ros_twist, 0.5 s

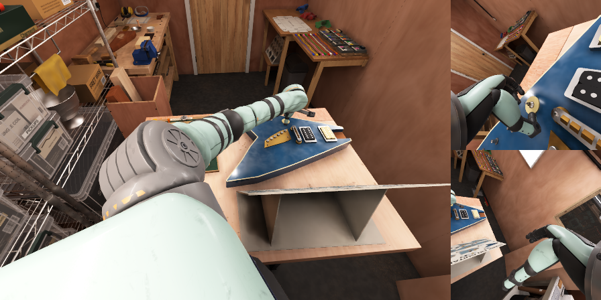R 340 38 574, 0 0 -100, 100 0 0, 81, tips 13 -10 103, 18 89 104, 3 90 105. L 591 510 52, -1 4 -100, -71 -70 -2, 26, tips 13 -12 91, 14 -66 92, 5 -36 62. Base. Head 60 49. Camera 33 70 605, 32 57 -75, 87 -50 0

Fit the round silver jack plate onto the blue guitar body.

right_twist: {linear: {x: 0.000, y: 0.000, z: 0.000}, angular: {x: 0.00, y: 0.00, z: 0.00}}
right_gripper: {position: 0.081}
right_thumb: {thumb_x: 0.000, thumb_y: 0.000, thumb_z: 0.000}
right_index: {index_x: 0.000, index_y: 0.000, index_z: 0.000}
right_middle: {middle_x: 0.000, middle_y: 0.000, middle_z: 0.000}
left_twist: {linear: {x: 0.001, y: 0.000, z: 0.042}, angular: {x: 0.00, y: 0.00, z: 0.00}}
left_gripper: {position: 0.027}
left_thumb: {thumb_x: 0.000, thumb_y: 0.000, thumb_z: 0.000}
left_index: {index_x: 0.000, index_y: 0.000, index_z: 0.000}
left_middle: {middle_x: 0.000, middle_y: 0.000, middle_z: 0.000}
cmd_vel: {linear: {x: 0.000, y: 0.000}, angular: {z: 0.000}}
head: {pan: 0.00, tilt: 0.00}
